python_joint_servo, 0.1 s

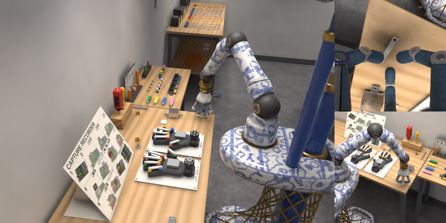R joints 57 49 4 101 -5 31 -132, 337 -381 33, 0 0 -100, 14 99 0, 23, tips 0 -20 133, 17 10 133, -17 10 133. Torso joints 590. Base. Camera 289 1164 1013, 14 -83 -54, -98 -18 3
arm.servo_j([0.993, 0.849, 0.064, 1.764, -0.095, 0.534, -2.300])
arm.gripper.move(0.023)
arm.move_thumb(0.000, -0.020, 0.133)
arm.move_index(0.017, 0.010, 0.133)
arm.move_middle(-0.017, 0.010, 0.133)
torso.move(0.590)
base.move(0.000, 0.000, 0.000)

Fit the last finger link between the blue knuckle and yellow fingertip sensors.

arm.servo_j([0.991, 0.869, 0.063, 1.759, -0.097, 0.520, -2.298])
arm.gripper.move(0.024)
arm.move_index(0.016, 0.009, 0.133)
arm.move_middle(-0.018, 0.010, 0.133)
